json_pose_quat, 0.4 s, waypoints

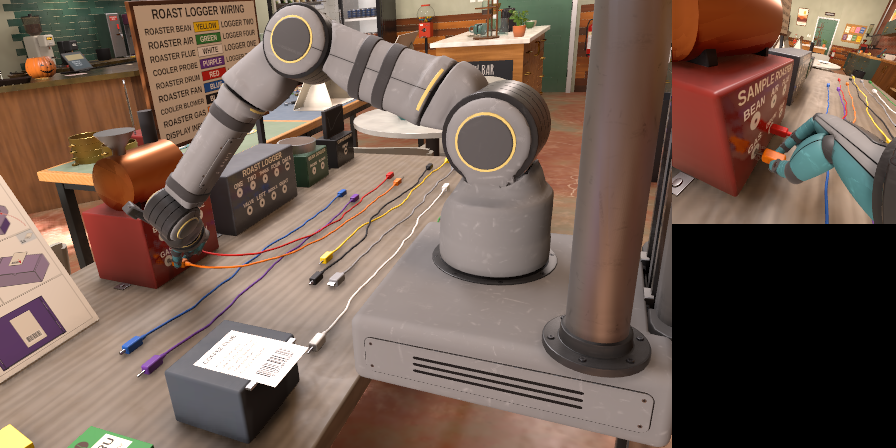R 623 -36 45, 58 -3 -81, -4 -100 1, 2, tips 12 29 104, 13 49 106, 6 38 53. Base. Camera -48 617 448, 43 -82 -37, -90 -44 -8
{"arm": {"position": [0.623, -0.036, 0.045], "rotation": [0.009, 0.952, -0.019, 0.304], "gripper": 0.002, "thumb": [0.012, 0.029, 0.104], "index": [0.013, 0.049, 0.106], "middle": [0.006, 0.038, 0.053]}, "base": [0.000, 0.000, 0.000]}

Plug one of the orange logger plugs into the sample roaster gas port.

{"arm": {"position": [0.638, -0.033, 0.046], "rotation": [0.008, 0.952, -0.018, 0.305], "gripper": 0.000, "thumb": [0.017, 0.057, 0.090], "index": [0.019, 0.019, 0.090]}}
